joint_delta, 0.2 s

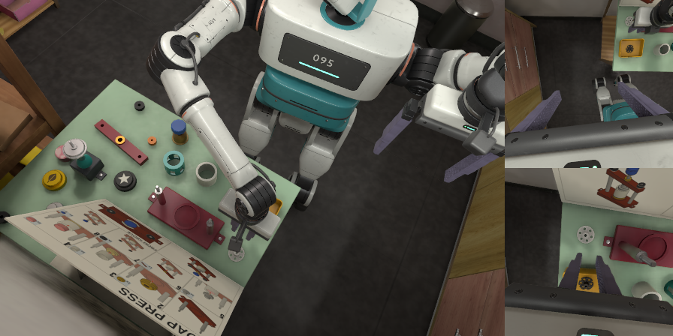R joints 106 8 -115 74 -68 74 69, 511 -23 896, 0 0 -100, -16 -99 0, 31. L joints 157 41 -117 95 -41 107 -131, 350 225 1220, 0 0 -100, 0 -100 0, 128. Torso joints 328. Camera 745 -13 1758, -43 -5 -90, -36 92 12

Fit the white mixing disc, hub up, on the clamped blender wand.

R498498509487498511446500
